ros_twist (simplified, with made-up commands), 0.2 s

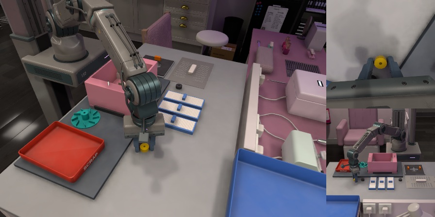R 624 -376 873, -1 1 -100, -87 -49 0, 35. Base. Camera 803 -760 1399, -24 72 -65, 94 35 5

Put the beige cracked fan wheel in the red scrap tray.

twist: {linear: {x: -0.020, y: 0.026, z: 0.132}, angular: {x: 0.00, y: 0.00, z: -0.07}}
gripper: {position: 0.033}
cmd_vel: {linear: {x: 0.000, y: 0.000}, angular: {z: 0.00}}
